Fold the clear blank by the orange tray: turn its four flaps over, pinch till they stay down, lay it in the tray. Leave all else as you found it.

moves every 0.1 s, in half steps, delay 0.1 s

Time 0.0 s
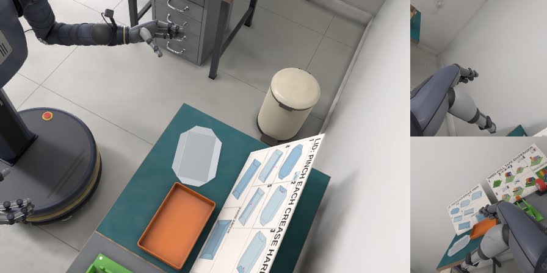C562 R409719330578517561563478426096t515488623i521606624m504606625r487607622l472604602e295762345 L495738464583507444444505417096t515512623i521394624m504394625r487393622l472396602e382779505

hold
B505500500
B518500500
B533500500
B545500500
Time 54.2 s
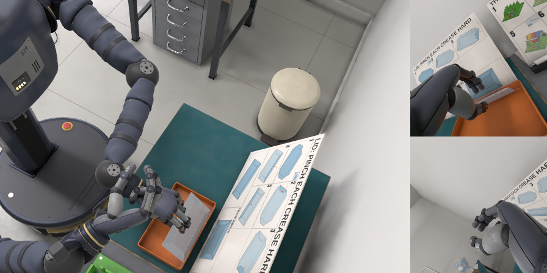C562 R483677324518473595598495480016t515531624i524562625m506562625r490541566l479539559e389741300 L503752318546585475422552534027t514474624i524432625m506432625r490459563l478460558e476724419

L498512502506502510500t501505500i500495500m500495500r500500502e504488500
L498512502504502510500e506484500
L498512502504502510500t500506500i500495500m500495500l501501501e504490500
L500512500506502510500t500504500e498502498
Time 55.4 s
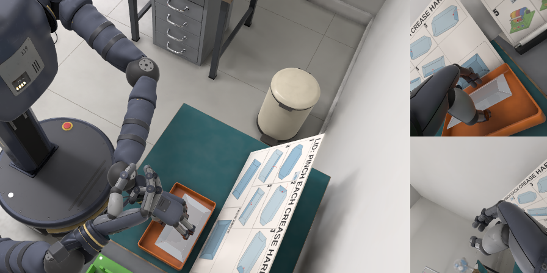C562 R483677324518472595598495480016t515531624i524562625m506562625r490541566l479539559e389741300 L503761318527595485415530544057t515489624i524417625m507417625r490459566l479461560e477721418

L504512496506504510500t500505500i500495500m500495500
L504510498506502508500e498486492
L498504500e502482498
L492500504500500502500e506488504
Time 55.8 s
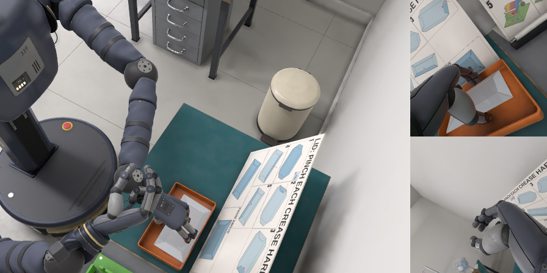C562 R483677324518473595598495480016t515531624i524562625m506562625r490541566l479539559e389741300 L504764317519598490415522547068t515495624i524411625m507411625r490459566l479461560e476719416

L488498509
L490496508
L492486504
L496472502
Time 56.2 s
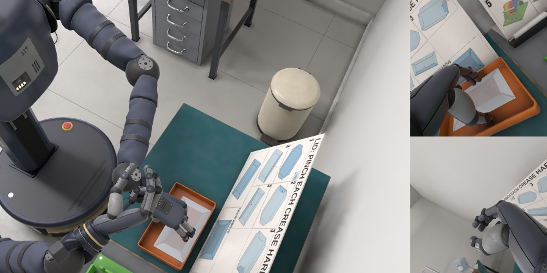C562 R483677324518473595598495480016t515531624i524562625m506562625r490541566l479539559e389741300 L501764319519598490414521547069t515495624i524411625m507411625r490459566l479461560e477718417

L492450504500500496500
L484434509496500492500
L477428513493500486500
L469430517491500482500e517468517
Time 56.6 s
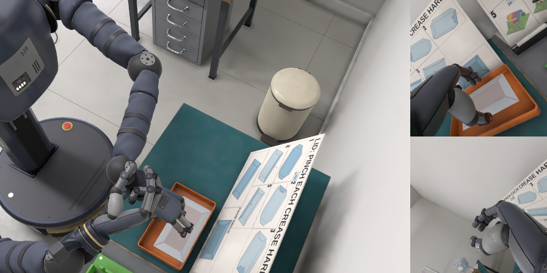C562 R483677324518472595598495480016t515531624i524562625m506562625r490541566l479539559e389741300 L499752320523597487415526546069t515495624i524411625m507411625r490459566l479461560e480713419

L465432520489500480500
L467438519489500482500
L473454515493500486500
L482470509496500490500
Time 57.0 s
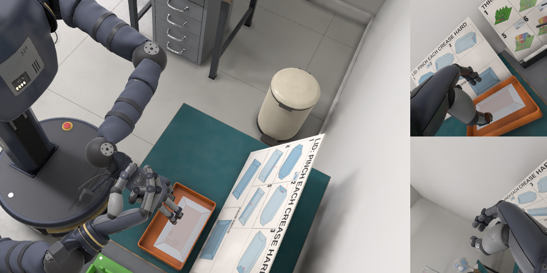C562 R483677324518473595598495480016t515531624i524562625m506562625r490541566l479539559e389741300 L492737324536591480420541544069t515495624i524411625m507411625r490459566l479461560e482708422

L492486504
hold
hold
hold
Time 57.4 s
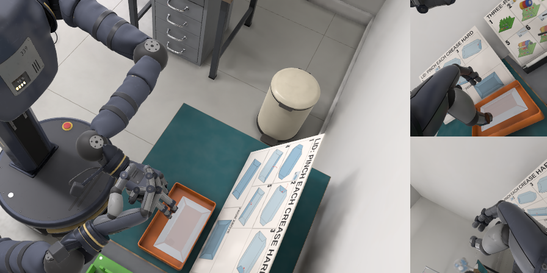C562 R483677324518472595598495480016t515531624i524562625m506562625r490541566l479539559e389741300 L491734325539590479422544543069t515495624i524411625m507411625r490459566l479461560e482707422

hold
hold
hold
hold
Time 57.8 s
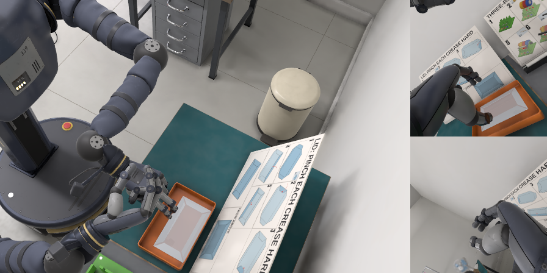C562 R483677324518473595598495480016t515531624i524562625m506562625r490541566l479539559e389741300 L491734325539590479421544543069t515495624i524411625m507411625r490459566l479461560e482707422

hold
hold
hold
hold
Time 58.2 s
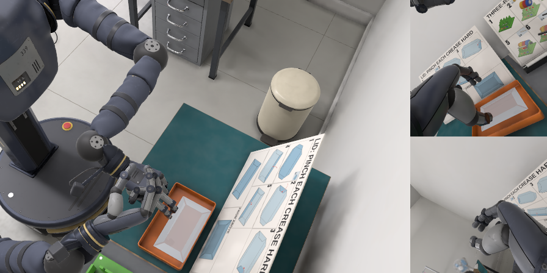C562 R483677324518473595598495480016t515531624i524562625m506562625r490541566l479539559e389741300 L491735325539590479421544543069t515495624i524411625m507411625r490459566l479461560e482707422

done
